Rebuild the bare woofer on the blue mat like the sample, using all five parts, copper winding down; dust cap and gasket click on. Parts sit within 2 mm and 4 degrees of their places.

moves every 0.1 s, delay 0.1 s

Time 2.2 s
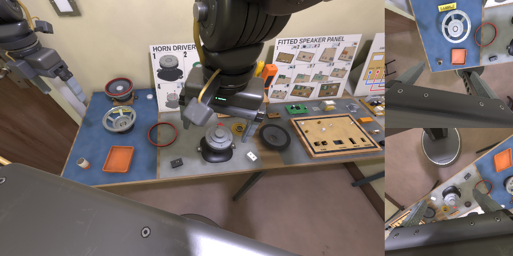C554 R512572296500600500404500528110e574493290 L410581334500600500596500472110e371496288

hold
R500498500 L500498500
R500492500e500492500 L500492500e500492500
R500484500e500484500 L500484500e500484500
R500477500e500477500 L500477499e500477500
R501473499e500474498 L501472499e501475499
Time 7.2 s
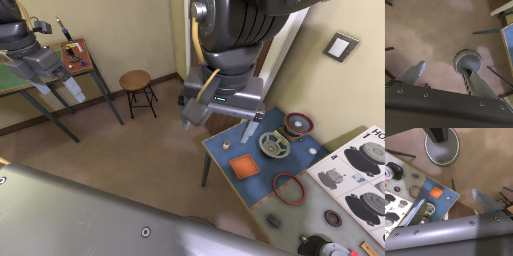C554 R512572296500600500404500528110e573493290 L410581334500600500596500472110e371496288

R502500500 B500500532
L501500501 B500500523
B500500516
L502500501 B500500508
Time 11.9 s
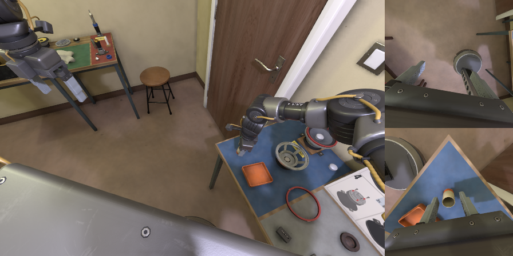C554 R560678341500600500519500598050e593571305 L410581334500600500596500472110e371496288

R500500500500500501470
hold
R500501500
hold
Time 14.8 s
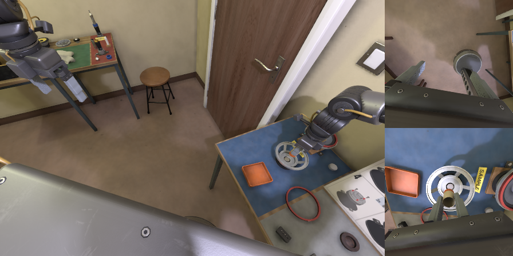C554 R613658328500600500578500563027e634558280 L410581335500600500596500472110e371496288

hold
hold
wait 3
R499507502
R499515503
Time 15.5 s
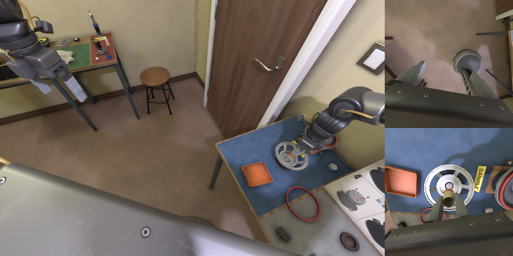C554 R613658328500600500578500563027e634558280 L410581335500600500596500472110e371496288

R499523502
R500525501
R501522500
R500515500
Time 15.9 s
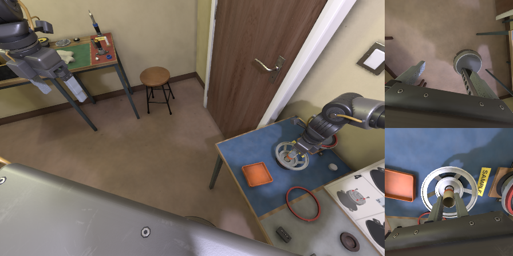C554 R613666329500600499578500563027e632563281 L410581335500600500596500472110e371496288

R500507500
R500503500
hold
hold
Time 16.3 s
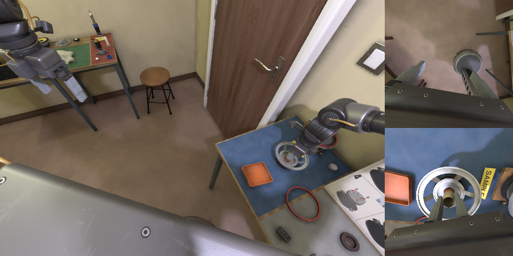C554 R613670329500600500578500563027e631566282 L410581335500600500596500472110e371496288

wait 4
R500500501
R500502501
R500504500
R500506499
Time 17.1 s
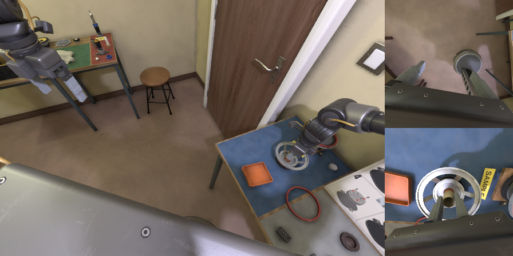C554 R613670329500600500578500563027e631566282 L410581335500600500596500472110e371496288

R500506500
R500507500
R500506500
R500505500
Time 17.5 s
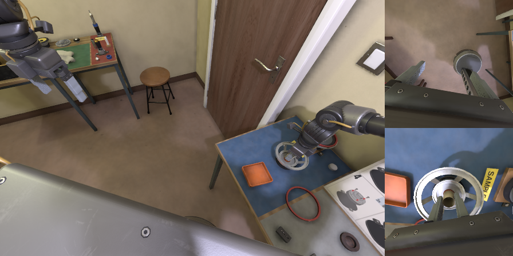C554 R613673329500600500578500563027e630568282 L410581335500600500596500472110e371496288

R500504500501500500515
hold
R499501501500500500500
hold
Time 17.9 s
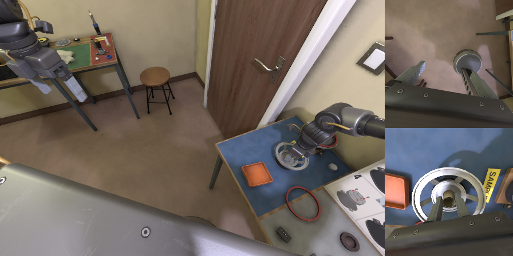C554 R613675329500600501578500563036e630569282 L410581335500600500596500472110e371496288

hold
R501500499
hold
hold
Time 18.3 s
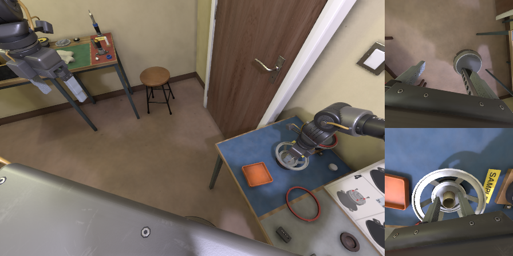C554 R613675329500600500578500563042e630569282 L410581335500600500596500472110e371496288

hold
hold
R500489500
R500478498500500500506
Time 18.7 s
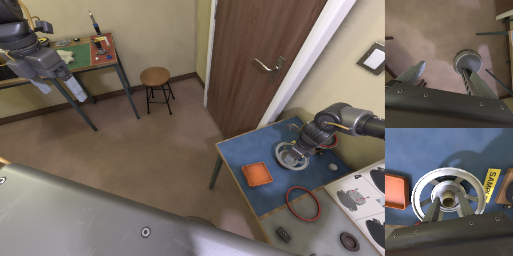C554 R613675329500600500578500563042e630569282 L410581335500600500596500472110e371496288

R505471490500501500500e514477489
R512473479500502500500
R518482465500503500500
R521491454500504500500
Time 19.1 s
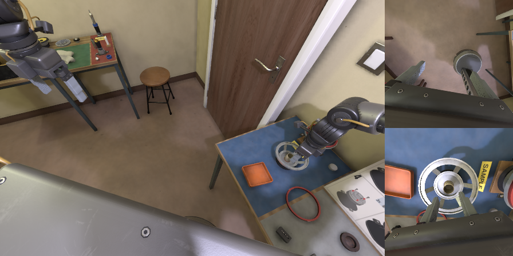C554 R616664324500600501579500561048e635562278 L410581335500600500596500472110e371496288

R521498447499504500500
R521499446499504500500
R518500446500504500500
R516500446500504500500
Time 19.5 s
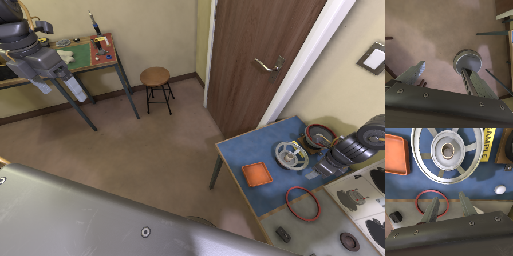C554 R624663303500600500582500557048e647560261 L410581335500600500596500472110e371496288

R514501445500504500500
R514502445499504501500
R514502445499505501500e513497450
R513502444499505500500
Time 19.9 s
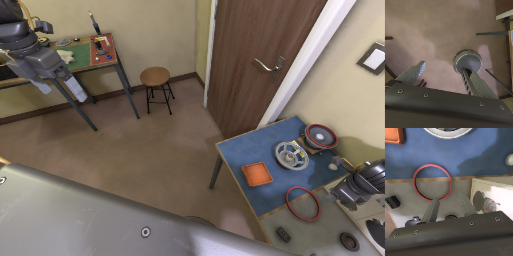C554 R629663282500600500585500552048e655560241 L410581335500600500596500472110e371496288

R512502444500504500500
R511502444500504500500
R511502443500504500500
R510502444500504500500
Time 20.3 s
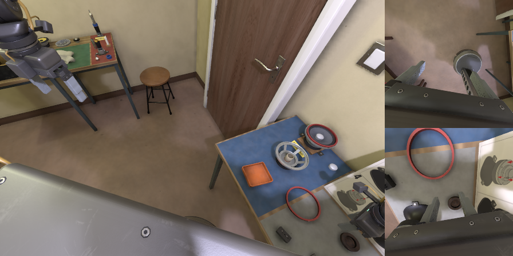C554 R634664259500600500588500547048e658559219 L410580335500600500596500472110e371496288

R510503445500504500500
R509503446500504500500
R509503448499504500500
R508502453499503500500
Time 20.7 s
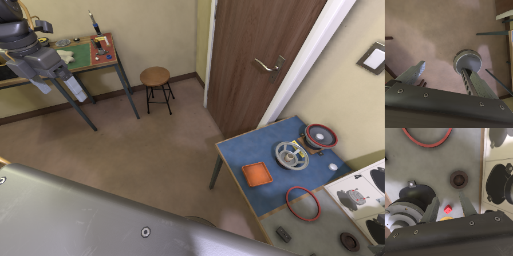C554 R638665238500600500591500542048e655558195 L410580335500600500596500472110e371496288

R507503456500503500500
R507503458500503500500
R507503455500504500500
R508503452500504500500
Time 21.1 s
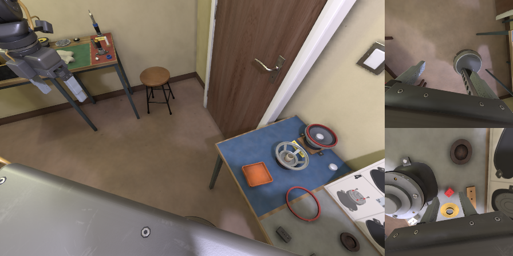C554 R641666220500600500592500538048e649555177 L410580335500600500596500472110e371496288

R508504451500504500500
R508505455500503500500e480492468
R506505465500503500500e484496476
R505505476
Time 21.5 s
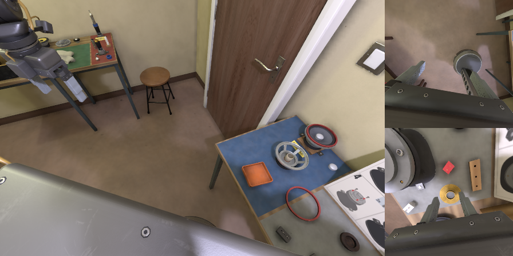C554 R643668202500600500594500533048e642551164 L410581335500600500596500472110e371496288

R503503488
R501502495
hold
hold
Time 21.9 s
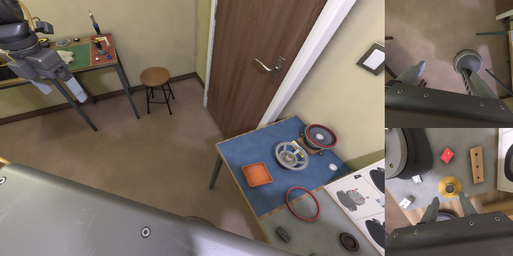C554 R644669197500600500595500532048e639550159 L410581335500600500596500472110e371496288

hold
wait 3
R501509502
R502518502
R503527503
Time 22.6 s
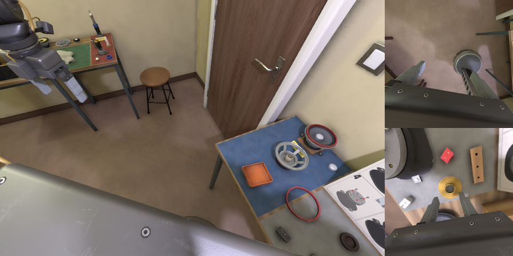C554 R644670197500600500595500532048e639551160 L410581335500600500596500472110e371496288

R502530502e519510530
R501527501e520506534
R500519499e516504530
R500509499e508503517
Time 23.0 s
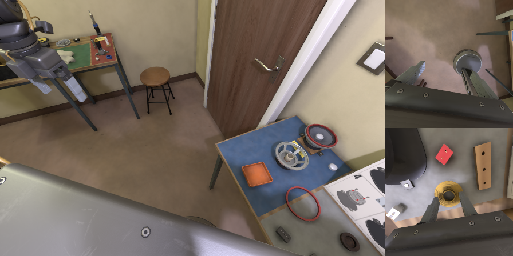C554 R645681198500600500595500532048e646555171 L410581335500600500596500472110e371496288

R499503499
hold
R500500500500500500460
R500501501500500500460
